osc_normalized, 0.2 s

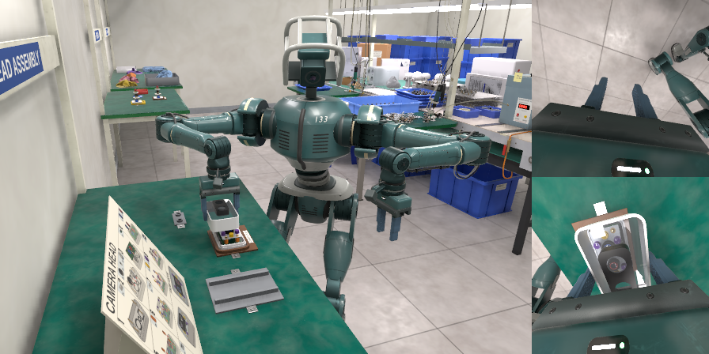R 444 -160 900, 0 0 -100, 62 -78 0, 84. L 378 319 896, -1 1 -100, -72 -69 0, 45. Base. Camera 1410 350 1434, -87 -33 -36, -35 94 0

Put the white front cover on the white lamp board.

[-0.065, 0.061, -0.054, 0.000, 0.000, 0.000, -0.45, 0.000, 0.000, 0.000, 0.000, 0.000, 0.000, 0.18, 0.000, 0.000, 0.000]
